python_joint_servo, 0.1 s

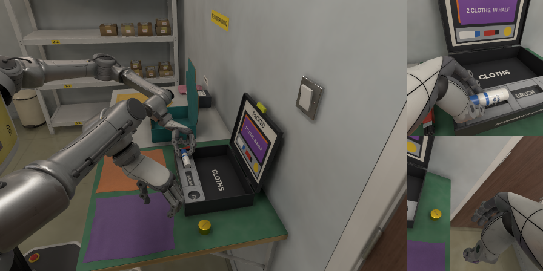R joints 78 72 -68 119 -119 91 -86, 569 -266 202, 0 0 -100, 86 -50 0, 57, tips 13 14 134, 25 87 136, 6 88 135, -11 88 131. L joints 64 56 -74 88 -113 29 -112, 692 102 74, 0 -56 -83, -100 -1 1, 19, tips 15 -29 134, 26 -65 136, 7 -64 135, -11 -46 60. Torso joints 694. Base. Camera 563 -743 701, 20 82 -53, 97 -22 2
right.servo_j([1.367, 1.260, -1.186, 2.071, -2.082, 1.588, -1.508])
right.gripper.move(0.057)
right.move_thumb(0.013, 0.014, 0.134)
right.move_index(0.025, 0.087, 0.136)
right.move_middle(0.006, 0.088, 0.135)
right.move_ring(-0.011, 0.088, 0.131)
left.servo_j([1.122, 0.969, -1.283, 1.542, -1.967, 0.511, -1.955])
left.gripper.move(0.019)
left.move_thumb(0.015, -0.029, 0.134)
left.move_index(0.026, -0.065, 0.136)
left.move_middle(0.007, -0.064, 0.135)
left.move_ring(-0.011, -0.046, 0.060)
torso.move(0.694)
base.move(0.000, 0.000, 0.000)

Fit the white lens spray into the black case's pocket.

right.servo_j([1.367, 1.259, -1.186, 2.070, -2.082, 1.588, -1.509])
right.move_thumb(0.012, 0.014, 0.134)
left.servo_j([1.121, 0.968, -1.284, 1.540, -1.965, 0.511, -1.956])
left.gripper.move(0.004)
left.move_thumb(0.016, -0.037, 0.132)
left.move_index(0.025, -0.060, 0.135)
left.move_middle(0.007, -0.061, 0.134)
